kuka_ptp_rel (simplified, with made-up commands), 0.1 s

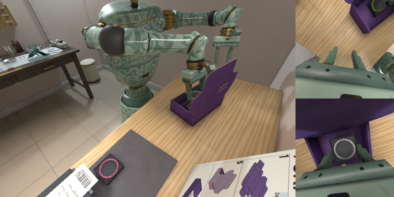R joints 113 12 -105 86 116 -89 102, 567 -20 98, 21 0 -98, -2 -100 -1, 73. L joints 96 59 -73 112 122 -102 32, 520 247 149, 19 -22 -96, -79 -62 -1, 45. Torso joints 227. Base. Camera 830 -464 475, -64 44 -63, 61 79 -7

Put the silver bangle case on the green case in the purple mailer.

R: PTP_REL {A1 -0.96, A2 -0.11, A3 -0.27, A4 -0.18, A5 -1.15, A6 0.67, A7 -0.09}
R: GRIP(64.9)
L: PTP_REL {A1 0.00, A2 -0.04, A3 -0.01, A4 -0.05, A5 -0.01, A6 -0.01, A7 -0.01}
